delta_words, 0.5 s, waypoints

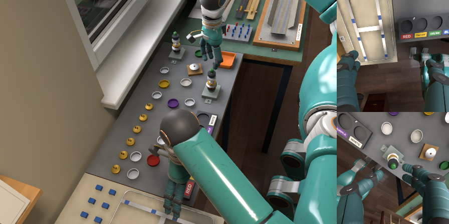R 79 667 771, 0 100 1, -36 -1 93, 37, tips 0 -28 146, 12 26 147, -12 26 147. L -24 659 311, 0 100 0, 50 0 86, 126, tips 0 75 145, 12 -74 147, -12 -74 147. Base. Camera 834, -8 77 64, 99 11 0

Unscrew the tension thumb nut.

R right 2 down 57 tipaway 0 close 10t500505500i500495500m500495500 L right 0 B500500500
